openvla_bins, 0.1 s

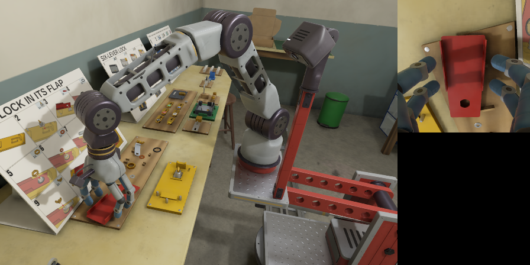R -230 176 674, -8 87 49, -92 -26 31, 70, tips 18 -43 147, 18 43 147, -18 44 147, -18 -43 147. Base. Camera 539, 8 -87 -49

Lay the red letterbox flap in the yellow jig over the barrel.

128 128 128 128 128 128 141 128 128 128 128 128 128 128 128 128 128 128 128 128 128 128
